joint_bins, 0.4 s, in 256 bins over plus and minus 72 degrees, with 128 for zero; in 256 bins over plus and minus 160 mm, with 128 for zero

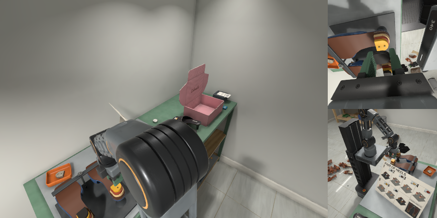R joints 10 -1 129 0 53 -100, 372 -53 205, -1 0 -100, -100 0 1, 32. Torso joints 551. Base. Camera -2 98 741, 54 -65 -53, -77 -64 0

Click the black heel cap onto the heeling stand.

128 128 128 128 128 128 0 128 128 128 128
